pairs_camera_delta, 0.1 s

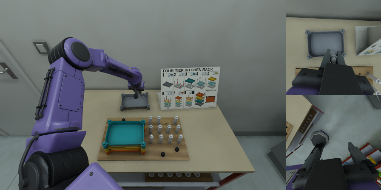R 556 260 104, 0 72 69, 79 42 -44, 94. L -31 -24 858, 8 37 92, 99 11 -13, 22. Base. Head 38 44. Camera 734, 0 -72 -69

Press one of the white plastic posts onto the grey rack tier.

R: position x=+0 y=+0 z=+0 | L: position x=-55 y=-25 z=+38 rotation rx=+0.3 ry=-0.2 rz=+0.0 grip=-22 | base forward=+0 left=+0 turn_left=+0.0 | head pan=-0.2 tilt=+0.0
